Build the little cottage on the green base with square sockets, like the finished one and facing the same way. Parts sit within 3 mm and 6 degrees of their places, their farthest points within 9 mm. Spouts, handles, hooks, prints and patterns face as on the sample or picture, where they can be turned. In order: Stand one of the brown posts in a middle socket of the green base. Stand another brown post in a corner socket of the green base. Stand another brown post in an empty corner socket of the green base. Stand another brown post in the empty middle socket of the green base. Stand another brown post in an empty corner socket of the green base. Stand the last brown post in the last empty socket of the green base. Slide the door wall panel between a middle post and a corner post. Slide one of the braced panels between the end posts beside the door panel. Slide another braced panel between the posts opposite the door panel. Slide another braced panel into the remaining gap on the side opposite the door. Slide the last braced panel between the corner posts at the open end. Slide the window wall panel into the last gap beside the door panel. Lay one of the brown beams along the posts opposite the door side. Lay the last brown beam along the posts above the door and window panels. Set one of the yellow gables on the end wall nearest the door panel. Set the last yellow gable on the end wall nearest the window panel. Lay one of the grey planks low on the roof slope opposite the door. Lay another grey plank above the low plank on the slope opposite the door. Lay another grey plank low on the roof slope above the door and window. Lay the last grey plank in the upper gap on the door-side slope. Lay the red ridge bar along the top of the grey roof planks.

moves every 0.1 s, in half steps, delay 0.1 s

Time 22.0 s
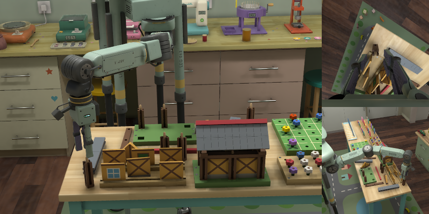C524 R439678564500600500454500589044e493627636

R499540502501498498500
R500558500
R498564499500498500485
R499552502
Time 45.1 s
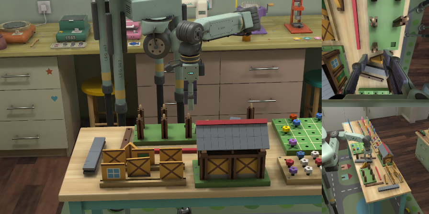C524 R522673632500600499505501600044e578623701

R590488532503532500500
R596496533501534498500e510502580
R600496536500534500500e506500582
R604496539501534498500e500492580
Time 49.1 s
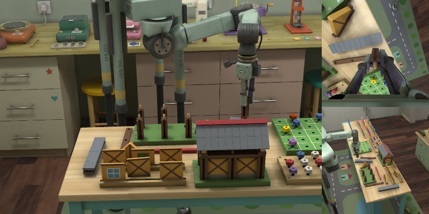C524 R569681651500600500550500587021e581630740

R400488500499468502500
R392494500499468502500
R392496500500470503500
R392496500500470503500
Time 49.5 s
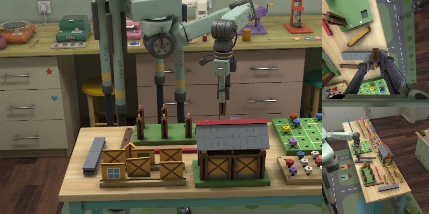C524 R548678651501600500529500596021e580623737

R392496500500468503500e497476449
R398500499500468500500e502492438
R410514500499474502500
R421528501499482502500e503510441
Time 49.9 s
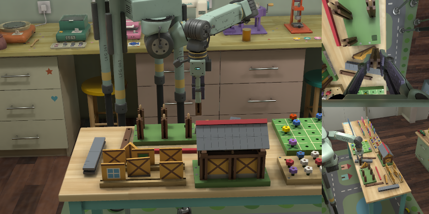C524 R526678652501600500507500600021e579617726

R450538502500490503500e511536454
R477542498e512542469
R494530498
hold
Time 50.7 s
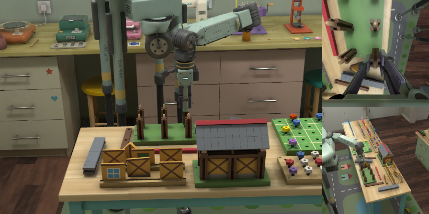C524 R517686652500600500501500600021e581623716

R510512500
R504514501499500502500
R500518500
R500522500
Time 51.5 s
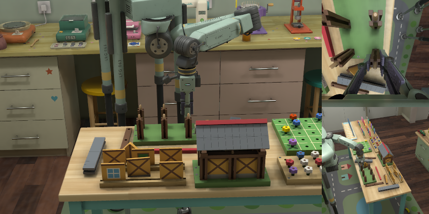C524 R519693652500600499500501600021e582626717

hold
hold
R500504500
R500500500500500500515
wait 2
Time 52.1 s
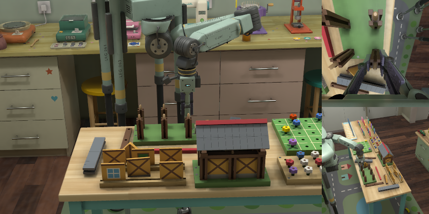C524 R519693652500600499500501600021e582627717

hold
hold
hold
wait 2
R500482500
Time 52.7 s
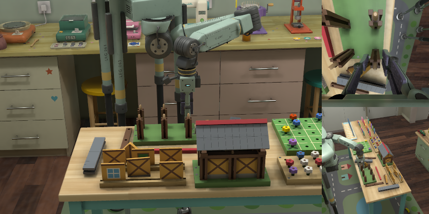C524 R519693652500600499500501600036e582627717

R500462500
R500450500
R500448500
R500446500
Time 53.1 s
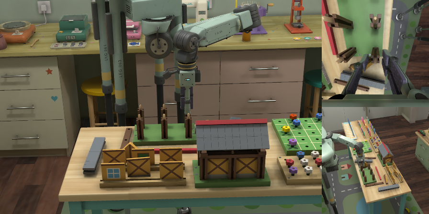C524 R519686652500600499501501600036e581624718

R498446496500500500492
R483454468
R465464439
R453482418503500500500
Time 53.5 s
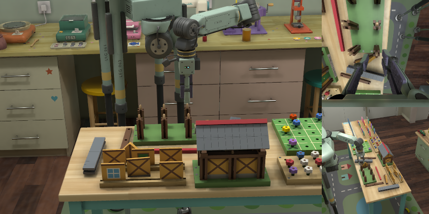C524 R517675649500600498500502600033e579619716

R448496410e475510380
R448504407e472526380
R448508407
R448508407
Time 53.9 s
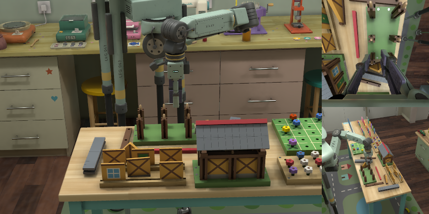C524 R507673631500600500501500600028e573618692

R446508406
R447508404
R448506407500500500500
R448506407
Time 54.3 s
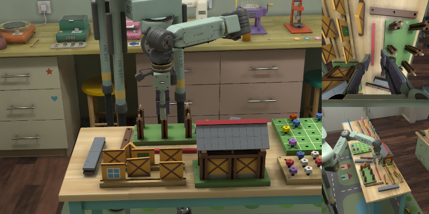C524 R495674612500600500500500600028e562619672

R450510408
R451522409
R456536420
R469544447
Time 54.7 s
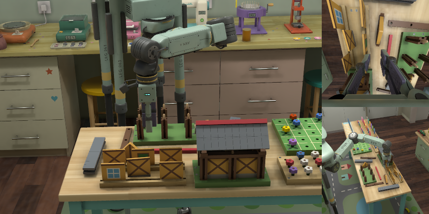C524 R484676593500600502500498600028e547621656

R487544474
R499530492
hold
hold
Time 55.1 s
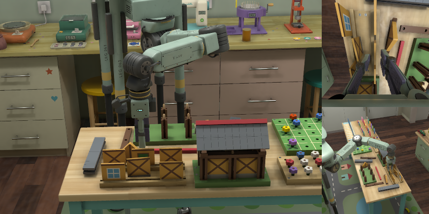C524 R480684585500600501501499600028e542626650

hold
hold
R500520500
R500540500500500500485
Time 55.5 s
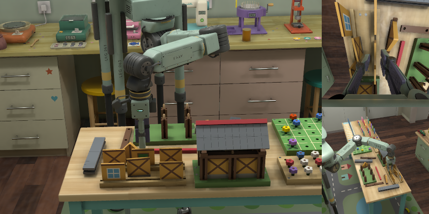C524 R480685585500600500500500600028e542626651

R500548500
R500536500
R500520500
hold
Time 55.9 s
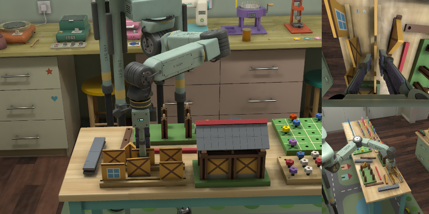C524 R480693585500600501500499600015e543629650

hold
R500500500500500500487
hold
hold
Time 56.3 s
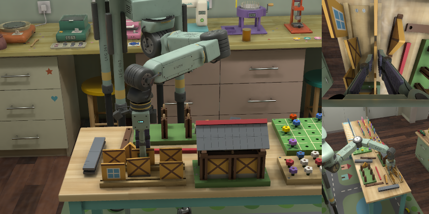C524 R480694585500600500500500600012e543630650

hold
hold
hold
hold
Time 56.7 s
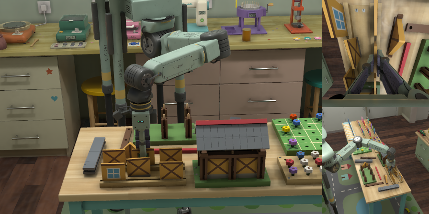C524 R480694585500600501500499600005e543630650

hold
R500482500
R502462501
R506442512
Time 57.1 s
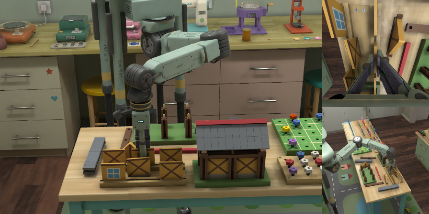C524 R480693585500600501500499600005e543629650

R512434528
R521438554
R532448576
R537456590
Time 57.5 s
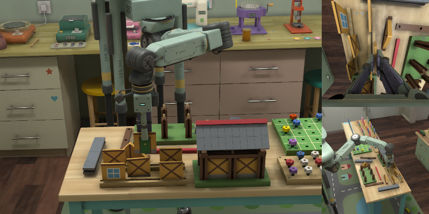C524 R483680591500600500501500600005e546623655

R536460591
R536462591
R539462591
R540462592
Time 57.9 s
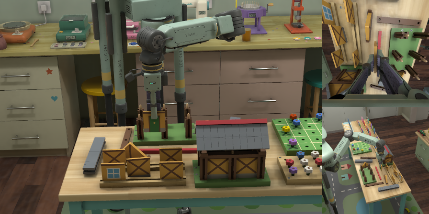C524 R490671610500600499501501600005e559616669

R538462593
R536462591
R537462590
R539468594
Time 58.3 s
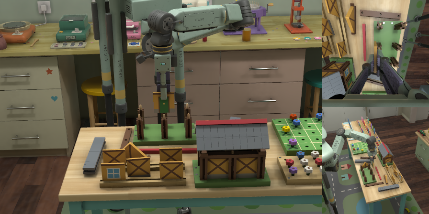C524 R499663629500600500501500600005e568613686

R539482591
R532516576
R522548555
R513558531
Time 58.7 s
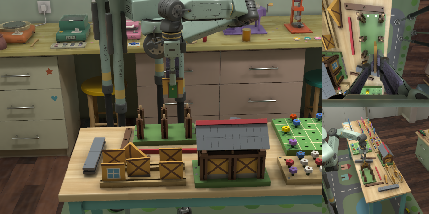C524 R507660647500600500501500600005e576615703

R505546511500500500500
R499524502
R500508500
R500500500
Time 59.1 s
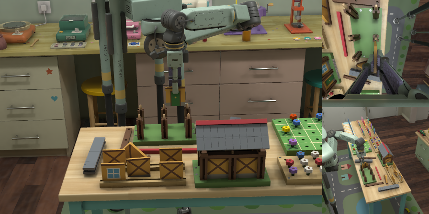C524 R508669651500600500500500600005e578620707

hold
hold
R500506500
R500510503500502500500
R500514503
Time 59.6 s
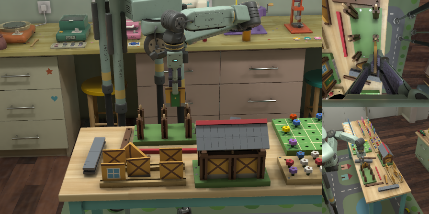C524 R508670651500600500501500600005e578620707

R500516500
R498528499
R498540499
R500552500
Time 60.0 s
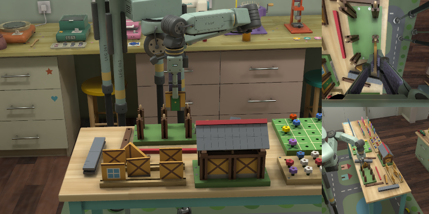C524 R508675652500600500501500600005e579622707

R500560500
R499556502
R500546500
R500530500
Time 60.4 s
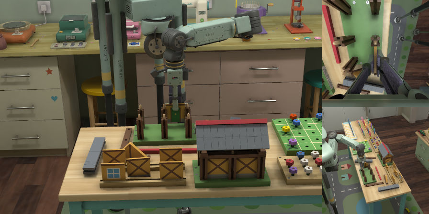C524 R508687652500600500501500600005e580627706

R500520500
R500508500
hold
hold
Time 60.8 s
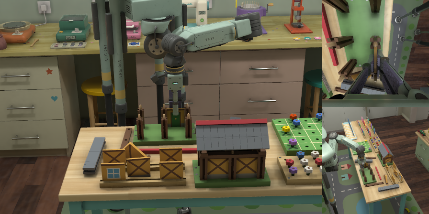C524 R508690652500600500501500600005e581629705

R500500500500500500514
hold
hold
hold
hold
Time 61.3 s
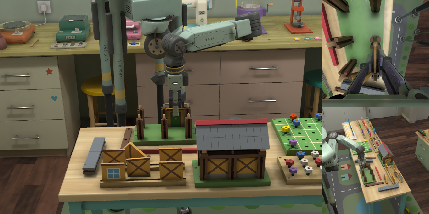C524 R508690652500600500501500600019e581629705

hold
hold
hold
R500482500
R500460500
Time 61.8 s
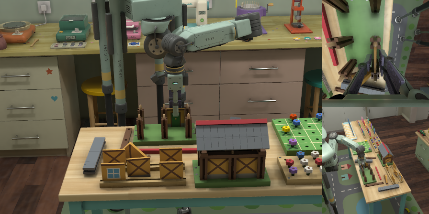C524 R508690652500600500501500600020e581629705

R502448501
R501446498500500500508
R499444477
R496448451
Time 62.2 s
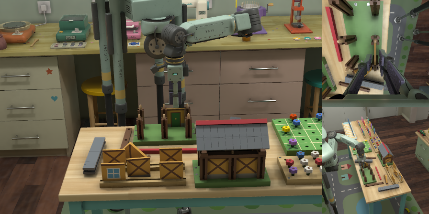C524 R508681652500600500501500600021e580625707

R493468419
R491490398
R491504388
R490508385
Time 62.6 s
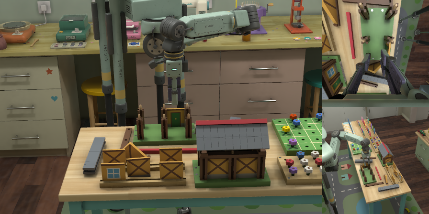C524 R507673636500600500501500600028e575621695

R490508385
R490508383
R491508384
R492512387
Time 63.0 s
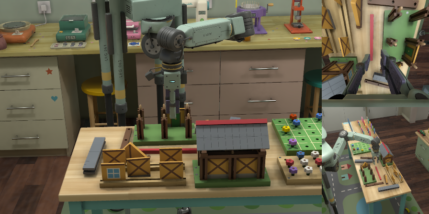C524 R504674612500600501501499600028e567622677

R491522391
R491534398
R494544432
R497546466
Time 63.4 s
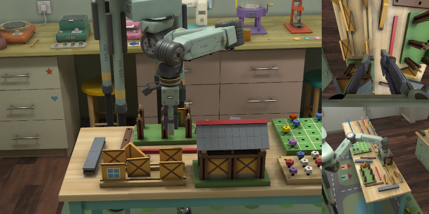C524 R502678589500600501501499600028e555625662

R501532488
hold
hold
hold
